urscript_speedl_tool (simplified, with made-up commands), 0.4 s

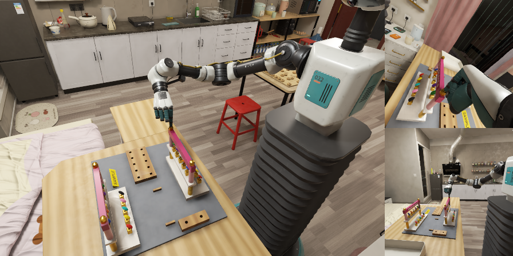R -67 572 748, 16 94 -32, 18 -34 -92, 0, tips 21 44 81, 17 48 125, 6 44 75, -10 40 66, -22 39 59. Base. Camera 801, 3 62 79, 100 -5 0

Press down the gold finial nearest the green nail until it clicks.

speedl(in_tool([0.009, 0.030, -0.083, 0.02, 0.00, 0.00]), a=5)
rq_move(255)
set_thumb([0.000, 0.000, 0.000])
set_index([0.000, 0.000, 0.000])
set_middle([0.000, 0.000, 0.000])
set_ring([0.000, 0.000, 0.000])
set_little([0.000, 0.000, 0.000])
set_base([0.000, 0.000, 0.000])
